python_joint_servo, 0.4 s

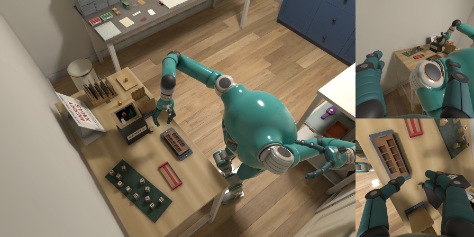R joints 101 79 -41 121 -78 89 -111, 461 -162 160, 29 29 -91, 96 -3 29, 42, tips 0 -30 146, 12 29 146, -12 29 147. L joints -44 -4 133 128 5 92 -126, 0 302 311, 94 -32 -9, -32 -95 -2, 126, tips 0 75 145, 12 -74 147, -12 -74 147. Torso joints 403. Base. Camera 586 529 1245, -16 -53 -84, -94 33 -3
right.servo_j([1.759, 1.378, -0.708, 2.113, -1.360, 1.555, -1.932])
right.gripper.move(0.042)
right.move_thumb(0.000, -0.030, 0.146)
right.move_index(0.012, 0.029, 0.146)
right.move_middle(-0.012, 0.029, 0.147)
left.servo_j([-0.762, -0.073, 2.326, 2.242, 0.080, 1.602, -2.203])
left.gripper.move(0.126)
left.move_thumb(0.000, 0.075, 0.145)
left.move_index(0.012, -0.074, 0.147)
left.move_middle(-0.012, -0.074, 0.147)
torso.move(0.403)
base.move(0.000, 0.000, 0.000)

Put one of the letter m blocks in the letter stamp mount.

right.servo_j([1.611, 1.612, -0.707, 2.201, -1.477, 1.340, -1.499])
right.move_middle(-0.012, 0.029, 0.146)
left.servo_j([-0.762, -0.072, 2.325, 2.243, 0.079, 1.601, -2.203])
